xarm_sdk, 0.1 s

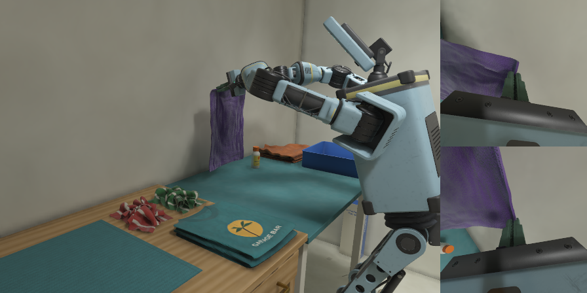R 733 -102 1268, 95 -2 -32, 32 0 95, 3. L 729 123 1266, 95 1 -32, 32 1 95, 3. Base. Camera -267 1374 1381, 60 -76 -24, -78 -62 2
right.set_servo_cartesian([733.4, -102.1, 1268.0, 108.5, 0.2, 89.1])
right.set_gripper_position(23)
left.set_servo_cartesian([729.1, 122.9, 1266.3, 108.5, 0.4, 90.6])
left.set_gripper_position(24)
base.move(0.0, 0.0, 0.0)

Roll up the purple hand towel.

right.set_servo_cartesian([755.2, -102.7, 1249.8, 107.4, 0.2, 89.1])
right.set_gripper_position(8)
left.set_servo_cartesian([752.3, 122.7, 1249.0, 107.4, 0.4, 90.6])
left.set_gripper_position(21)
